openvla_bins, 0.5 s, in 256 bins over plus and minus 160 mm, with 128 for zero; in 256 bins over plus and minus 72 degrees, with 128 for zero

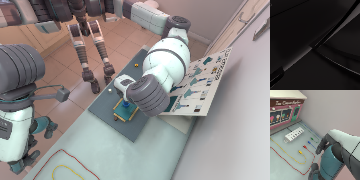R -272 161 383, -6 47 88, -37 81 -46, 18, tips 24 32 134, 26 85 135, 8 54 93. L -38 29 567, -8 49 87, 62 70 -34, 15, tips 23 -39 153, 33 -75 154, 8 -75 154. Camera 689, 6 -47 -88

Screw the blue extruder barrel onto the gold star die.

127 128 128 128 128 128 38 128 128 128 128 128 128 128 128 128 126 128 127 123 161 191 2 127 128 128 128 128 128 128 128 128
